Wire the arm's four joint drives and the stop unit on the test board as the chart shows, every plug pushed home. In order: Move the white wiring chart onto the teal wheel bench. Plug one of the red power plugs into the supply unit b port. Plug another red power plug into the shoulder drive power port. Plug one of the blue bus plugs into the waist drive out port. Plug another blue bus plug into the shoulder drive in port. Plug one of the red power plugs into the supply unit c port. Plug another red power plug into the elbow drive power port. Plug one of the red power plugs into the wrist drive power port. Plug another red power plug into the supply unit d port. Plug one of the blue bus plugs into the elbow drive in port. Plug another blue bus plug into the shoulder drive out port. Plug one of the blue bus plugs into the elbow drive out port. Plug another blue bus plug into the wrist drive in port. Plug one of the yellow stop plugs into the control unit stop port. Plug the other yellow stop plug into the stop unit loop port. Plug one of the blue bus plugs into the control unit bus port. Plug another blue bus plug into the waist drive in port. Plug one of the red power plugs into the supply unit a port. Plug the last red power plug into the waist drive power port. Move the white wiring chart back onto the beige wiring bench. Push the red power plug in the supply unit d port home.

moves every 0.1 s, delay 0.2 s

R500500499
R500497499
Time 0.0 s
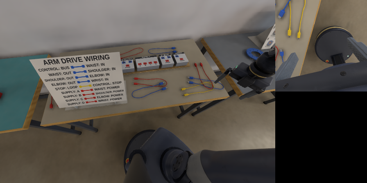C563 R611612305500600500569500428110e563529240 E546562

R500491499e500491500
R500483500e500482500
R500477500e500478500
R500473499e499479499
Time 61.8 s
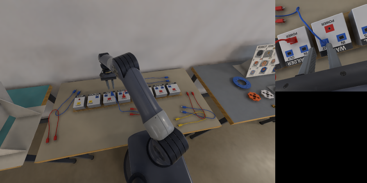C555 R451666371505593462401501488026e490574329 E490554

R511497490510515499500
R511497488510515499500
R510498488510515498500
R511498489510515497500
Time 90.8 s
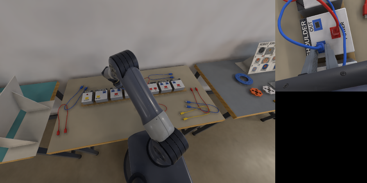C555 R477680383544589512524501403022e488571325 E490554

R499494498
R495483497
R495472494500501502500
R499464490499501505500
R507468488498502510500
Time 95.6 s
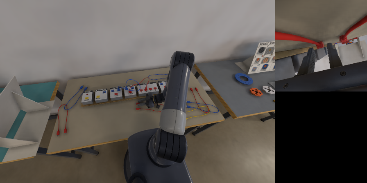C555 R503694353411545504495500400028e553583345 E490554

R500500499
hold
hold
R500500500500500500472
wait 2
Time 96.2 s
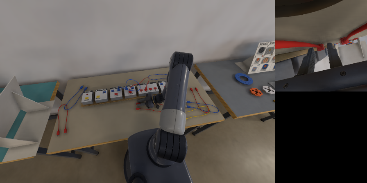C555 R502695353411545504495500400028e553584346 E490554

hold
hold
hold
R501493499
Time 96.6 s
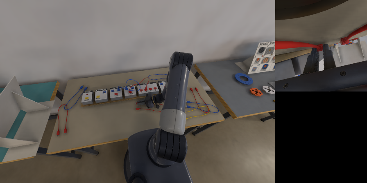C555 R502695354411545504495500400012e553584346 E490554

R501482499
R501474500500500495500
R502471502499500488500
R503470503499500483500
R504470503499500481500
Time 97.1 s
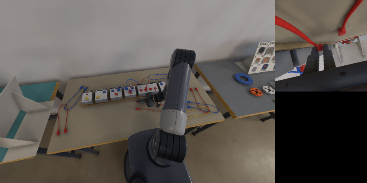C555 R503689354412548504495500400012e551576342 E490554

R504470503499500481500
R505470504499500481500
R506471506499501480500
R507472506499500481500
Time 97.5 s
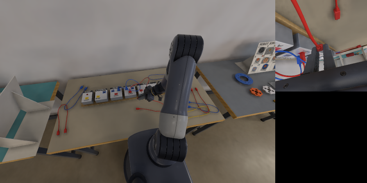C555 R504676355428570504495500400012e542555327 E490554

R508473508499500481500
R509474510499501481500
R511475512499501481500
R514478514499500481500
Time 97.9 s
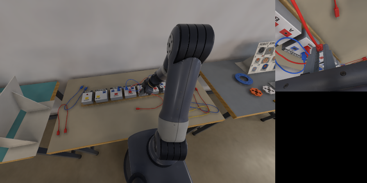C555 R507663359451587503494500400012e535542311 E490554

R517482517498500481500
R519485520499501480500
R520491522499501480500
R520495522499501481500
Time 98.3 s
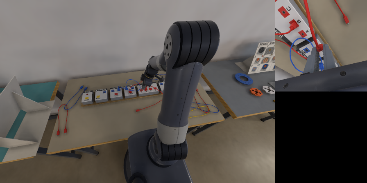C554 R513654365478597501494500400012e531538303 E490554

R520498522499500481500
R520501522499500481500
R519507520499500480500
R516514516499501481500
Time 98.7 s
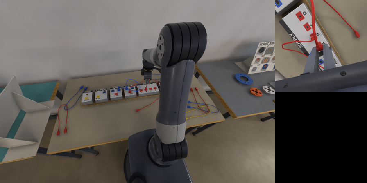C555 R522651374507600500493500400012e527541308 E490554

R512522512499501482500
R508530507499500483500
R504534503499500487500
R502533501
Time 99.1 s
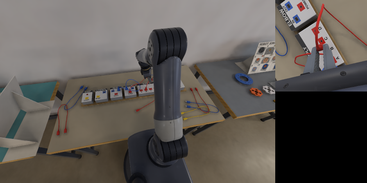C555 R529657382534594497491500400012e522549319 E490554

R502528500500500499500
R501520499
R500511498
R500504498
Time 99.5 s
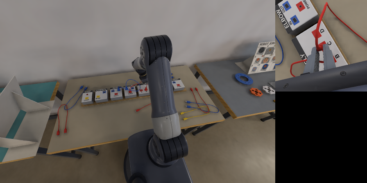C555 R530671383545589496491500400012e517558329 E490554

R501501499
hold
hold
hold
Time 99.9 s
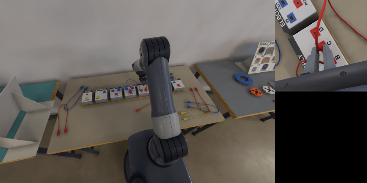C555 R530674383545589496491500400012e517560330 E490554

R501504498
R502508497
R502508497
R501505498
R500504499
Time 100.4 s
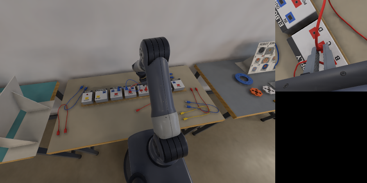C555 R530676383545589496491500400012e517560331 E490554

R500504500
R501505500
R501505499
R501504499
